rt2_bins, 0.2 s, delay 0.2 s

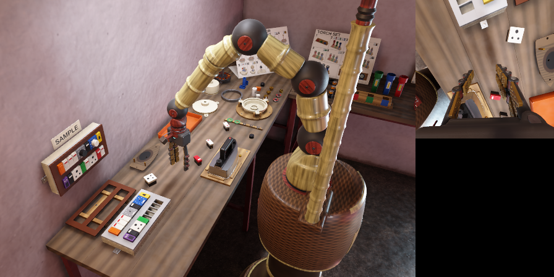R 560 52 122, 1 1 -100, 95 -30 0, 58. Base. Camera -47 1026 1122, 35 -72 -61, -90 -44 0

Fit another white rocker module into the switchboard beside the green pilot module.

0 127 82 129 127 128 116 142 128 128 128
